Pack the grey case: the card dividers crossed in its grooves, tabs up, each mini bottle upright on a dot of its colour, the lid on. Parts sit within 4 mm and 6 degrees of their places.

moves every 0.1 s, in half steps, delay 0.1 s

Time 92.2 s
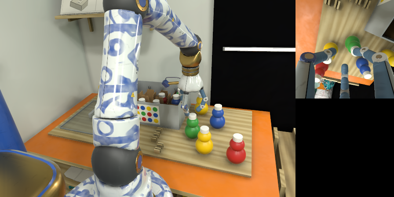C527 R534612436500600503550498587044t500470646i526515646m474515646e487509381

R549538434496470500500
R526548464498484499500
R511534486498494499500
hold
hold
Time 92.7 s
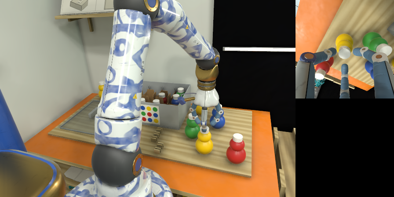C527 R542620424500600501532500595044t500470646i526515646m474515646e493510379

hold
R499518502t500502500i499499500m502499500
R499536502t500505500i497498500m504498500
R500534500e503510523
R500518500t500505500i497498500m504498500e498506515
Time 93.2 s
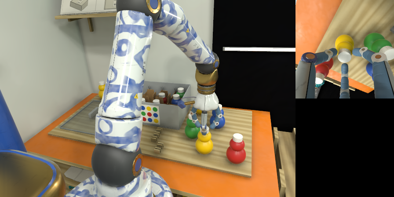C527 R542625424500600500532500595038t500473646i524514646m477514646e494511381

R500508500t500504500i497498500m504498500e499504506
Rt500504500i497498500m504498500e502502501
Rt500504500i497498500m504498500
Rt500505500i496498500m504497500
R500494500t500502499i497498499m503498499
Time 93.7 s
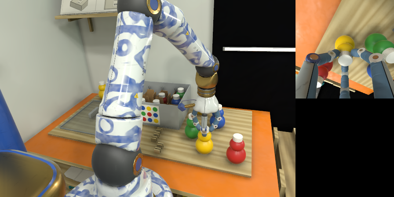C527 R543627424500600500532500595029t500478647i521512646m481511647e494512383

R499486502t500507497i491495496m509494496
R496464502t500511494i485491492m515491491
R493438508498498499500t500512494i484491492m516491491
R485410517498496499500
R478394529500492500500
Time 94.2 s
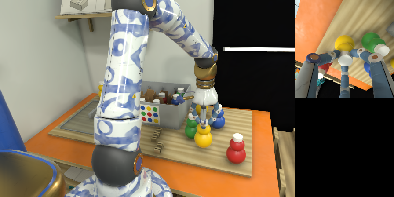C527 R542619425500600500531500595026t500480646i520511646m483510646e492510380

R469392547500484500500
R462402563499478502500
R457424584499472502500
R452448599502464501500
R448472609503458502500
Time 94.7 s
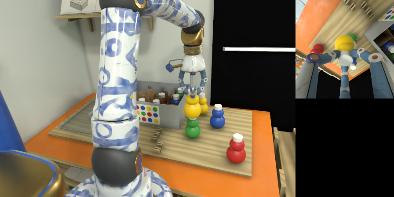C527 R533593441500600500513500599026t500480646i520511646m483511646e487507376

R448490613503458502500
R450502614503458502500
R453508609504458500500
R461508588504466500500
R472504565504476500500
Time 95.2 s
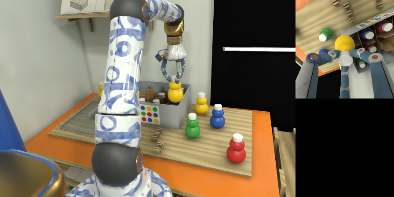C527 R520591470499600502476498597026t500480646i520511646m483511646e488516393

R486502536502486501500
R494502513502494501500
R500500500
hold
hold
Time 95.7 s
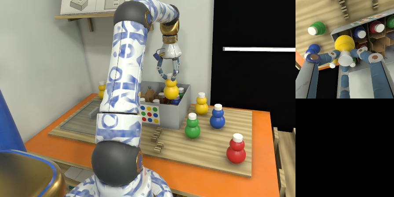C527 R518592476498600503467497595026t500480646i520511646m483511646e488521399

hold
R500522500501498498500
R499548502499496497500
R499564502499494497500
R501570503499492497500
R499578502499492497500
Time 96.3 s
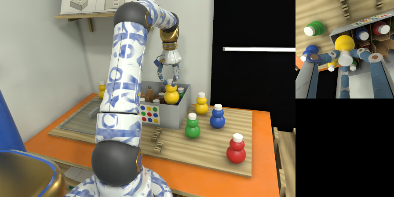C527 R518600477500600502465498594026t500480646i520511646m483511646e488522400

R497584501498494499500
R497584501498496499500
R500576500501496498500
R500558500
R498538499
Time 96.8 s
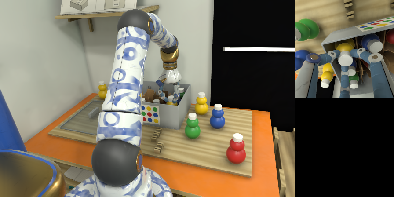C527 R517621477501600501460499592026t500480646i520511646m483511646e489527406

R500516500500500500500
hold
R500500500
hold
Rt500508496i488494494m511493494
R500502500t500503499i496498498m504498498
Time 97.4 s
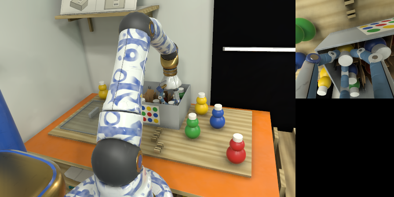C527 R517626477501600502460499592026t500480646i520511646m483511646e490528407

R500504500t500499500i501500500m500501500
Rt500499500i501501500m499501500
Rt500498500i501501500m499501500
R500500500t500498500i502501500m498501500
R500494500t500494500i505503500m494503500
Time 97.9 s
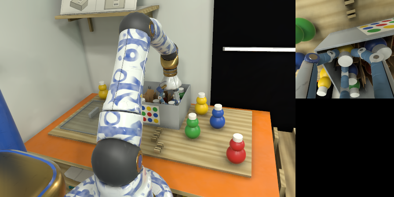C527 R517626477501600502460499592030t500478646i522512646m481512646e490528407

R500484500t500493500m493503500
R501472498
R507452492500498500500e492484486
R520434486501496498500
R550440463500490496500
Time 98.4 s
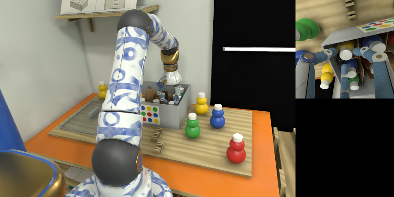C527 R518619476501600502459499591044t500470646i526515646m474515646e489526405

R584458438501482494500
R604476425501478494500t500500501i500500501
R609486421500478493500
R610494419501478491500
R610496419501476491500
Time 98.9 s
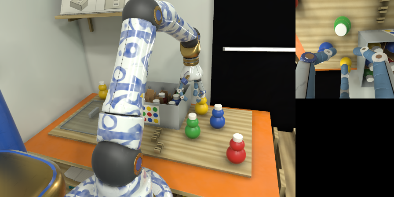C527 R538611461506600503446500584044t500470647i527515647m474515646e495518394

R608494418501476491500
R603494422498478492500
R585494437500482493500
R563496454499488495500
R533498476500494496500
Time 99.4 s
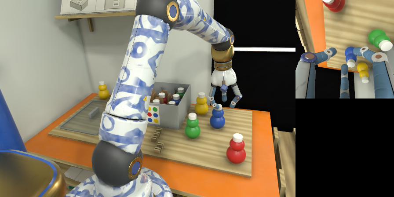C527 R566609439512599506430504571044t500470647i526515647m474515646e504516384

R511500493
hold
R500498500
hold
B500506500
B500515500
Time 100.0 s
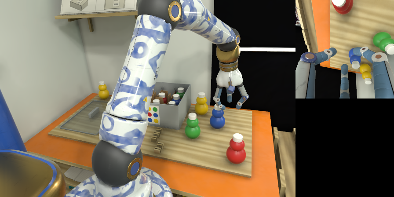C527 R569609437513599506429505570044t500470647i526515647m474515646e505515383

B500526500
B500536500
B500544500
R497500501 B500549500
B500551500
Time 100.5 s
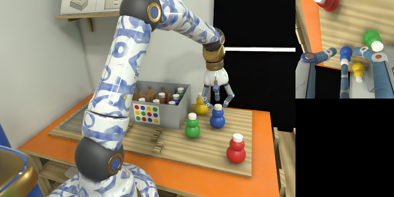C527 R556609443513599506429505570044t500470647i526515647m474515646e492515389

B500551499
B500548499
B500543500
B501536500
B501526500
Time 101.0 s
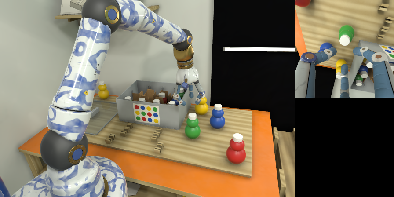C527 R532609453513599506429505570044t500470647i526515647m474515646e468515399

B500516500
hold
hold
hold
hold
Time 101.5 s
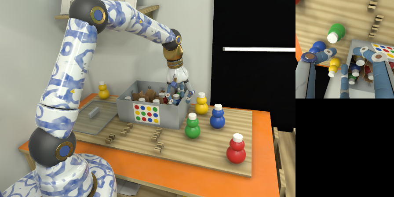C527 R525609456513599506429505570044t500470647i526515647m474515646e461515402

hold
R526512481
R550528463
R553546462
R534554474
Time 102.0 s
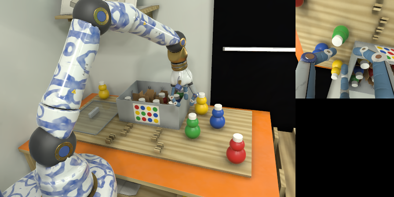C527 R529611453513599506429505570044t500470647i526515647m474515646e464517401

R514538488498498499500
R505514496
hold
hold
R500520500t500506500i495497500m504498501
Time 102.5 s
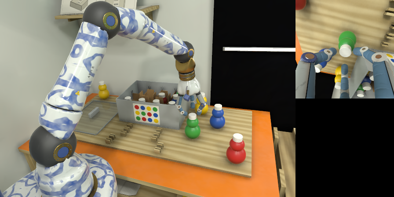C527 R535619449513599505428506569044t500470647i526515647m474515646e469519402

R501538498
R501536498t500506500i495497500m504498500
R500520500t500506500i495497500m506497500
R500508500t500506500i495497500
R500502500t500506500i495497500m505497500
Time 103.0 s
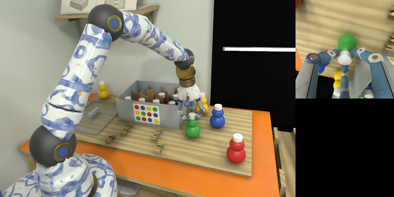C527 R535626449513599505428506569030t500479647i520511647m479512647e470521404

Rt500503498i495498498m504498498
Rt500508495i489494494m510494494
R500498500t500513493i483491490m516490491
R501488503t500510496i487493494m512493494
R502462508
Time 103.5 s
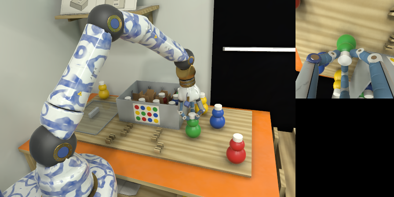C527 R535626448513599505428506569026t500480646i519510646m481511646e470521404

R505434519497500501500
R508406540495500501500
R511394560493500500500t500510496i487493494
R496394577493500500500t500511495i485492492m514492493
R477402584t500512495i484491492m515491493
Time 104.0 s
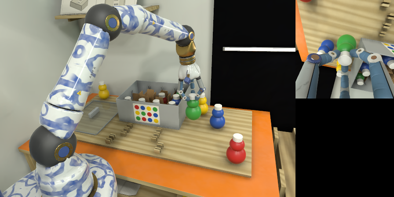C527 R537605458512599501428508569026t500480646i519511647m481511646e469521405

R448424590499500497500t500513494i483491491m516490492
R425448593505500496500
R406472590508500495500
R397490582510500495500
R391502579512500496500t500511496i486492493m514492494
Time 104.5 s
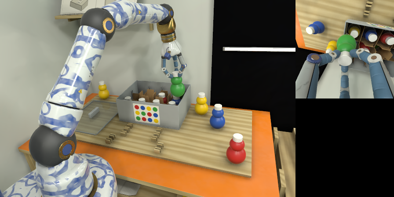C527 R523590479515599503429509569026t500481646i518511646m481511646e463524414

R390504578514500497500t500509496i488493494m511493495
R390504578512500496500
R395504574512500496500t500509496
R413504560511498497500e456502518
R439504543508498498500
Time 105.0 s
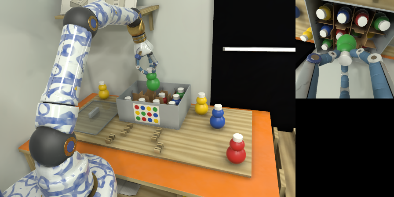C527 R493591502520597514429505570026t500481646i519511646m481511646e450522418

R467502524
R488500509503500499500
R500498500
hold
hold
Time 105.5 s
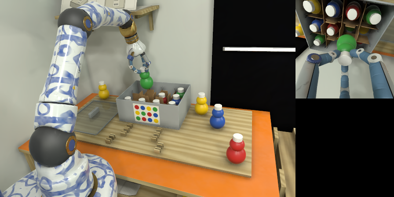C527 R487591507521596517429504570026t500481646i519511646m481511646e445522420

hold
R500522496501500503500
R501546494
R505562499497500505500
R508568502493500508500
R509578508488500509500
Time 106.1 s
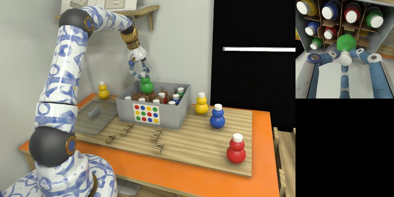C527 R487598506520597517429502570026t500481646i519511646m481511646e446524421

R507582511485500510500
R505582510488500509500
R504576505494500506500
R502556501498500503500
R501536498i487493494m512492494
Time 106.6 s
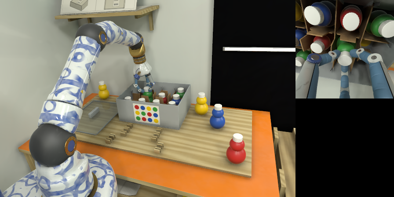C527 R489620508512599506428504570026t500481646i519511646m481511646e452536431

R500516500i488493494
Rm511493495
hold
hold
R501502498t500507497i491495496m509495496
R501504498t500502499i497498499m503498499
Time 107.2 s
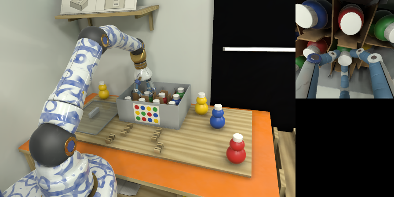C527 R489625508511599506428504570026t500480646i519511646m481511646e452538432

R500504500t500499500i501500500m499500500
Rt500499500i501501500m499500500
R502502501t500498500i501501500m498501500
R502498501t500498500i502501500m497502500
R502488501t500494500i505503500m494504500
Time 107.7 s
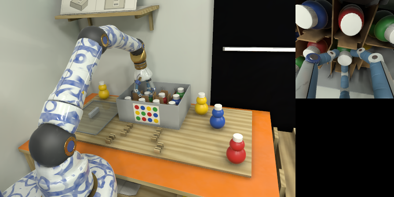C527 R489625508511599506428503570030t500478647i521511647m480512646e452537432

R502474501t500493500i506504500m491505501
R508454498i504503500
R519442495m499501500
R556448489505500499500m501499500
R590464482508500498500
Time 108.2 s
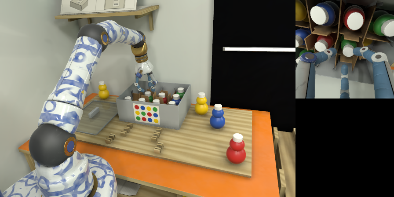C527 R492616507511599507428503570045t500470647i526515647m473516647e453535430

R614480478510500499500m501499500
R619494476510500499500
R622498476511498497500
R622500476511498497500
R624500477511500497500
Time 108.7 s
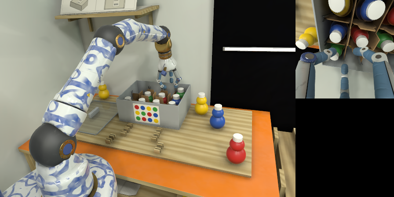C527 R518612502512598515428499569044t500470647i526515647m474515647e467537425

R621502477511500497500
R618508478511500497500
R608516479511500497500
R578532484508500498500
R543540491
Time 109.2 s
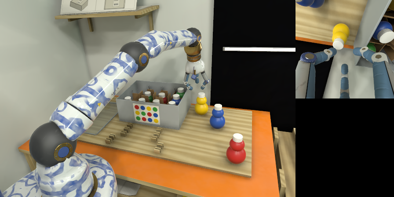C527 R549614496513596524427493568044t500470647i526515647m474515647e484551422

R515528498
hold
hold
hold
hold
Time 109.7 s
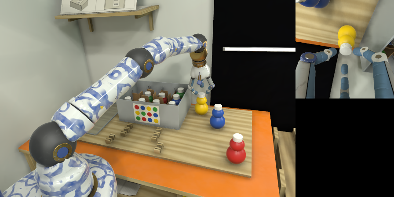C527 R555619494514596525427493568044t500470647i526515647m474515647e488556421

hold
R499520502t500505500i495497500m505497500
R498538503
R499538502t500505500i495497500m505497500
R500522500t500505500i495497500m505497500
Rt500505500i495497500m505497500
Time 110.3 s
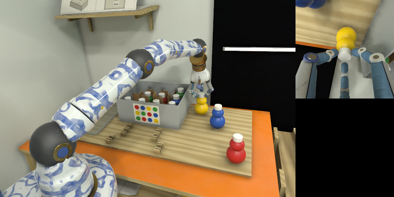C527 R554625495514596525427493568034t500475647i522513647m478512647e488557422

R500504500t500500499i499499500m505497500
Rt500502499i497498499m502499499
Rt500507497i491494496m508496496
R500498500t500513496i485491493m513493493
R502490501t500515494i482489491m517491491
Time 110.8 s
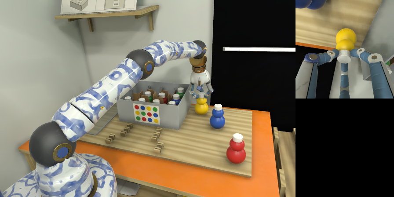C527 R554626495514596525427493568028t500477646i519512647m482510647e488557422

R502462501
R500430500t500512495i486490492m513492493
R495398501500500496500t500510496i488492494m510493495
R484380504502500492500i487491494
R458380515505500496500i488492494
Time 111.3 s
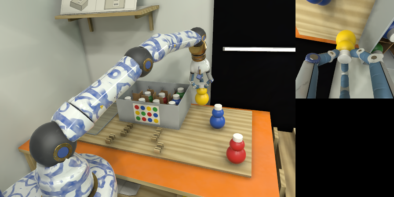C527 R554610495516595525427494568026t500478647i519511647m483510646e487555422

R433396530506500501500
R411432547505500508500i487491494
R395464558504500512500i488492494
R387490563502498515500
R390502562504498516500
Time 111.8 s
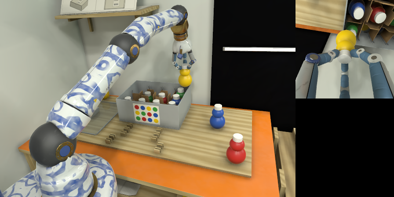C527 R536591504513595530428489568026t500478647i519511647m483510646e477544423

R411506551503498514500
R433502537503500511500i487491493
R465500519i488491494m509493496
R489502507
hold
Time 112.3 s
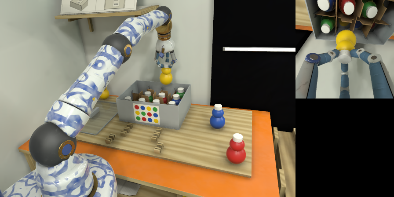C527 R516591517504595532429480567027t500478647i519511647m482510646e471545428

hold
R497522501498498496500
R493544503494500494500
R491562504494500491500
R492570505494500491500m511493495
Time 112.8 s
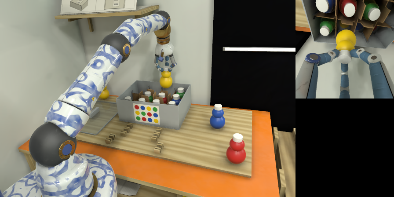C527 R515597517506595529428484568027t500478647i519511647m482510646e470544429

R493576503494500491500t500511495i487490493m512492494e477504514
R493582503494500491500t500512495e478510517
R493580503495500492500t500511496i488490494m510493495e485512514
R495574501497500493500t500512495i486489492m512492494e493514512
R497556501t500513494i484489491m513491493e495510509
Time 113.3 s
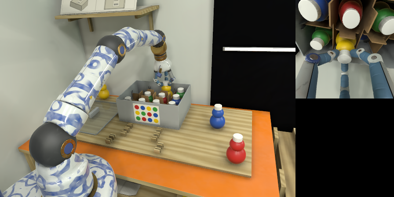C527 R513618518512596524427492568026t500478647i519511647m483510646e466546432

R498536499t500514494i484488491m514490492e499506506
R501516498e501504503
Re502502501
R500500500t500513495i486489492m512492494
Rt500510496i489491494m509494496
Rt500508497i491493496m507495497
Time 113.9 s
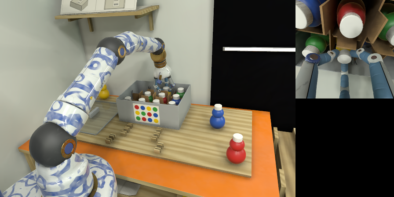C527 R513625518514596524427493568026t500478647i519511647m483510646e465548433

R500502500t500503499i497498499m502498499
R500504500t500499500i501500500m500500499
Ri501500500m499500500
Rt500498500i502501500m499501500
R500500500t500498500i502501500m499501500
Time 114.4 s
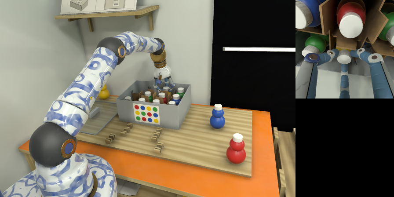C527 R513625518514596524427493568029t500476647i520512647m481510646e465548433

R500496500t500495500i505503500m495503500
R500486500t500495500i506503500m494504500
R501472498i504502500
R508452491498502499500
R521438477498504499500
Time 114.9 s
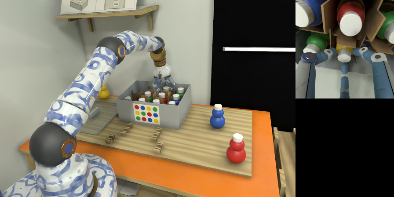C527 R513623518514596524427493568041t500471647i525515647m476514646e465547433

R549448450500508500500
R576468424500514500500
R592486409498516499500
R593496404499516497500
R593500404499516497500
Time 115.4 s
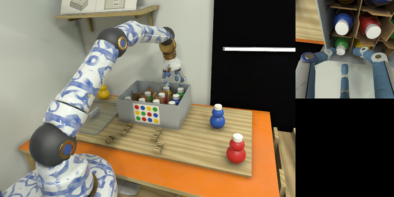C527 R527612503516596522433494574044t500470647i526515647m474515646e469538424

R594498402498516499500
R596500403498516499500
R595500405499516497500
R592504406499516497500
R585512413499516497500
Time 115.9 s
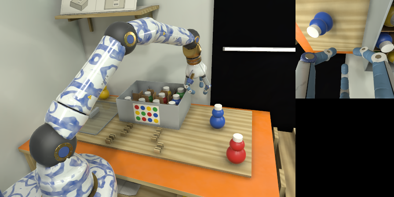C527 R549612480520596519443495582044t500470647i526515647m474515646e478534413

R564530436499512497500
R539542463
R515532486500502500500
R503512495500502500500
R498500499
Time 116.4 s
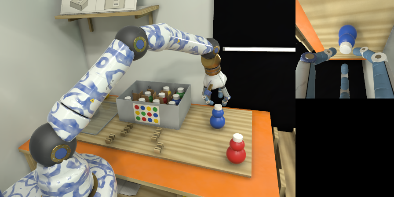C527 R566619463523596517452496587044t500470647i526515647m474515646e485537409

hold
R499502502t500504500i497498500m502499500
R499520502t500506500i495497500m504498500
R499538502t500506500
R499536502t500506500i495497500m504497500
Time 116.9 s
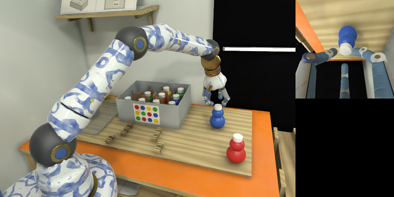C527 R565621463524596517452496588038t500473647i524514647m476514647e485537409

R500522500t500506500i495497500m504497500
R498510499t500506500i495497500m504497500
Rt500503498i496498498m504498498
Rt500508496i490494495m510495495
Rt500513494i484491492m516491492
